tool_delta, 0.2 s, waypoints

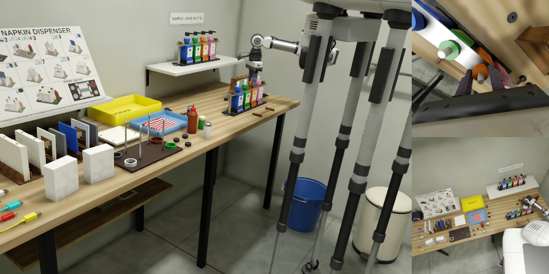R 282 448 1924, 0 100 0, -31 0 95, 35. Base. Camera 581, 3 38 93, 100 -8 0

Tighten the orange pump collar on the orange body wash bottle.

R500499499500500500508 B500500500
